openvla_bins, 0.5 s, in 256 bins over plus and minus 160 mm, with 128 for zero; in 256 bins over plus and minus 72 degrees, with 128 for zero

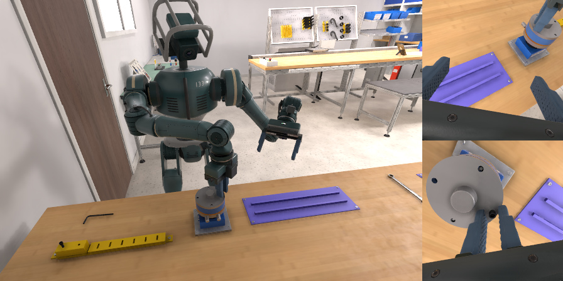R 36 161 681, 4 87 49, 61 -41 68, 17. L 230 41 753, -39 86 -33, -86 -21 47, 110. Base. Camera 604, -4 -87 -48

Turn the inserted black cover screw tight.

128 128 128 128 131 129 0 128 128 128 128 128 128 254 128 128 128
